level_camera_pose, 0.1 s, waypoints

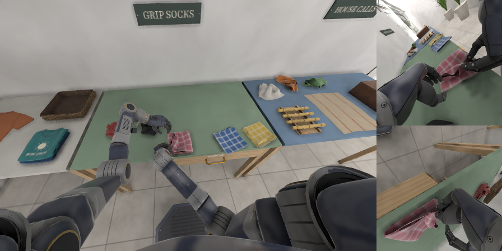R -104 651 335, 38 53 76, -79 61 -4, 0, tips 12 43 124, 22 51 126, 1 50 127, -13 47 122, -28 49 109. L -148 631 441, 20 98 2, -97 20 -9, 31, tips 15 -25 124, 21 -70 125, 4 -72 125, -13 -72 122, -28 -74 109. Base. Camera 1492, 0 79 61, 100 0 0
R474663334538553576421561496000t500500500i500500500m500500500r500500500l500500500 L463658360520598502403520491031t500500500i500500500m500500500r500500500l500500500 B500500500

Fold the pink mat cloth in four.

R474663334537553576420561496000t507533483i497480491m504487493r500501500l500501500 L467658360527596503404527490034t500504500i500498500m500501500
